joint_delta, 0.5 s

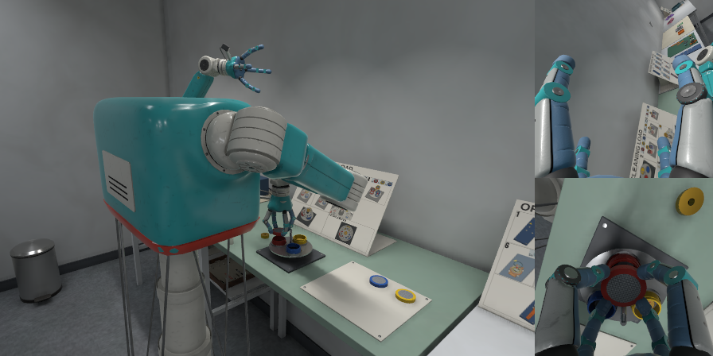R joints 62 14 -71 90 -117 91 -78, 371 10 83, -2 1 -100, 95 -32 -2, 45, tips 0 -29 122, 28 0 122, 0 29 122, -29 0 122. L joints 52 57 3 113 -71 60 -94, 433 189 614, 37 -93 -7, -93 -37 5, 126, tips 0 73 123, 73 0 123, 0 -73 123, -73 0 123. Torso joints 577. Base. Camera -322 -720 532, 64 73 -26, 75 -66 0

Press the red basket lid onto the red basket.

R499502499501498497500485t500516494i478500491m500477490r524500490 B500500500
